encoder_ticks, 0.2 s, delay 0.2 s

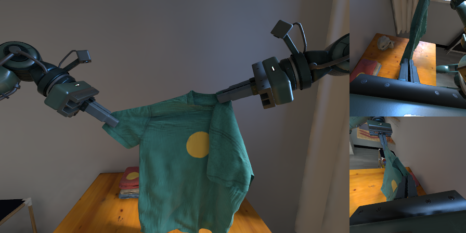R joints 115 60 -69 103 -63 57 -35, 465 -147 1253, 55 77 -33, 78 -32 54, 4. L joints 109 44 -67 82 -51 83 -39, 480 121 1192, 12 -77 -62, -99 -5 -13, 3. Torso joints 280. Base. Head -4 10. Camera 122 -6 1265, 98 -7 -17, -7 -100 0
3357,2729,1266,3222,1326,2692,1651,4,3288,2550,1283,2977,1467,2992,1606,3,280,0,0,2048,2004,2162

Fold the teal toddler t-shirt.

3376,2696,1244,3254,1325,2666,1726,4,3310,2529,1274,2931,1395,3048,1461,3,280,0,0,2048,2004,2163
